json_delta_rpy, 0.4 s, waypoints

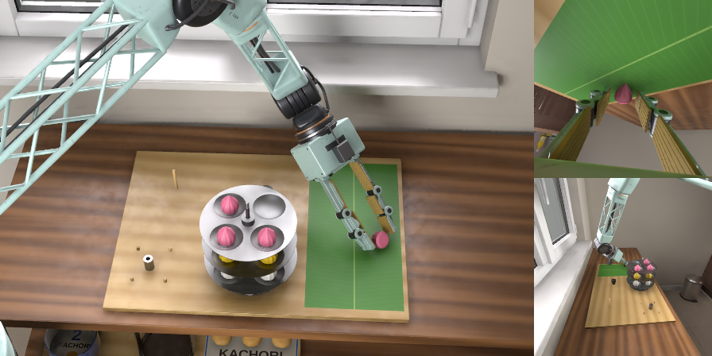R 498 -749 46, -50 -53 -68, 73 -69 0, 54. Base. Camera -663 -647 1509, 66 7 -75, 8 -100 -2

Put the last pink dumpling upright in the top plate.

{"arm": {"position": {"x": 1.9, "y": 0.4, "z": -3.0}, "rotation": {"roll": -3.6, "pitch": 3.0, "yaw": 0.1}}, "base": {"forward": 0.0, "left": 0.5, "turn_left": 0.0}}
